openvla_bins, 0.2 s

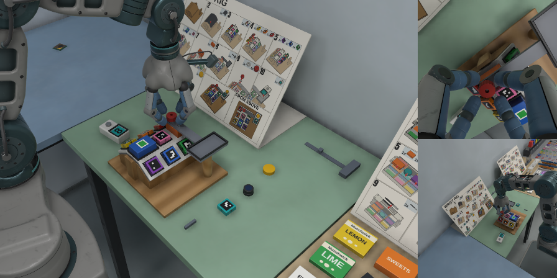R -87 -61 997, 1 74 67, -65 52 -55, 37, tips 0 -28 157, 27 0 157, 0 28 157, -27 0 157. Base. Camera 747, -1 -74 -67

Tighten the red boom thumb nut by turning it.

128 128 128 128 128 128 59 128 128 128 128 128 128 128 128 128 128 128 128 128 128 128
